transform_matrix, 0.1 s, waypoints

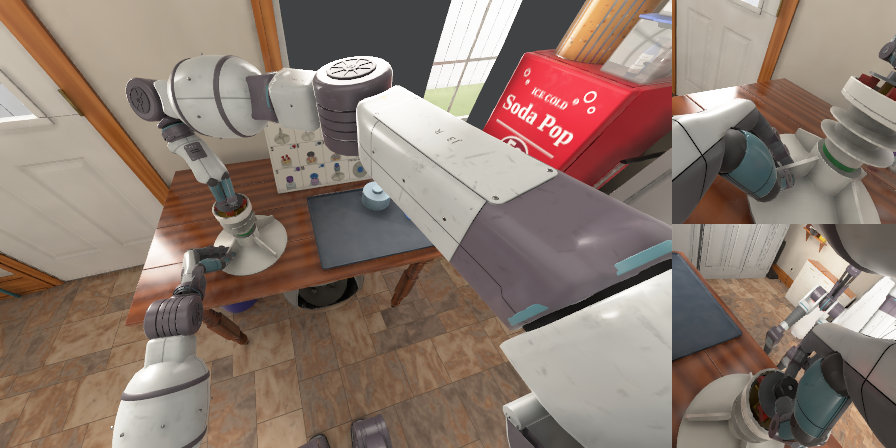R 709 130 967, -1 0 -100, -94 -35 1, 16, tips 24 33 133, 26 83 136, 9 55 93. L 656 195 794, 54 -60 -59, -74 -67 -1, 0, tips 21 -44 153, 29 -65 154, 5 -65 154. Base. Head -17 51. Camera 203 -23 1402, 60 -19 -78, -30 -95 0
right matrix: 0.352 -0.936 -0.006 0.709 -0.936 -0.352 -0.004 0.130 0.002 0.007 -1.000 0.967; gripper: 0.016; thumb: 0.024 0.033 0.133; index: 0.026 0.083 0.136; middle: 0.009 0.055 0.093
left matrix: 0.391 -0.743 0.544 0.656 -0.442 -0.669 -0.597 0.195 0.807 -0.007 -0.590 0.794; gripper: 0.000; thumb: 0.021 -0.044 0.153; index: 0.029 -0.065 0.154; middle: 0.005 -0.065 0.154
base: 0.000 0.000 0.000
head: -0.303 0.895

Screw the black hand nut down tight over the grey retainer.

right matrix: 0.343 -0.939 -0.013 0.709 -0.939 -0.343 -0.003 0.130 -0.002 0.013 -1.000 0.967; gripper: 0.014; thumb: 0.024 0.035 0.133; index: 0.025 0.083 0.136
left matrix: 0.391 -0.749 0.535 0.655 -0.445 -0.663 -0.603 0.195 0.806 -0.002 -0.592 0.794; thumb: 0.024 -0.067 0.144; index: 0.029 -0.054 0.149; middle: 0.007 -0.054 0.148
head: -0.287 0.894
